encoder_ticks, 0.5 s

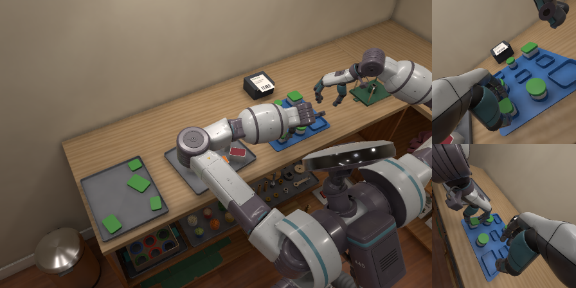R joints 123 90 -58 127 101 -76 10, 554 -379 192, 0 0 -100, 87 50 0, 44, tips 22 25 153, 33 90 155, 9 90 155. L joints 136 13 -90 118 63 -93 98, 598 -190 62, 0 0 -100, -99 12 0, 38, tips 22 -29 153, 34 -88 154, 9 -86 154. Torso joints 273. Base. Camera -148 640 1248, 55 -35 -76, -55 -84 -1
3447,3071,1384,3488,3199,1185,2162,44,22,25,153,33,90,155,9,90,155,3595,2191,1024,3391,2760,991,3163,38,22,-29,153,34,-88,154,9,-86,154,273,0,0,2048

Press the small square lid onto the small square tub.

3446,3070,1383,3486,3199,1185,2161,44,22,26,153,33,90,155,9,90,155,3585,2190,1014,3390,2748,995,3165,21,24,-58,145,32,-73,151,9,-72,150,273,0,0,2048
